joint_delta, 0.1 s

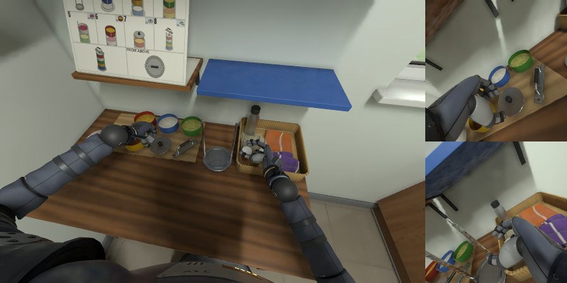R joints -3 18 -23 110 3 -26 91, 531 -69 152, 46 82 -34, 87 -49 0, 41, tips 15 19 124, 24 74 125, 7 75 125, -9 40 66, -21 39 59. L joints 13 58 -28 109 29 -53 40, 536 340 128, 14 0 -99, -99 0 -14, 40, tips 15 -20 125, 21 -75 125, 4 -75 125, -13 -75 122, -28 -77 109. Torso joints 793. Base. Head 8 52. Camera 124 10 697, 61 9 -79, 14 -99 0

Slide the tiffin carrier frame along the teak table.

R505491497491495501497497t500501500i500500500m500500500r500500500l500500500 L500500500500501500499501t500500500i500500500m500500500r500500500l500500500 B500500500 E501500
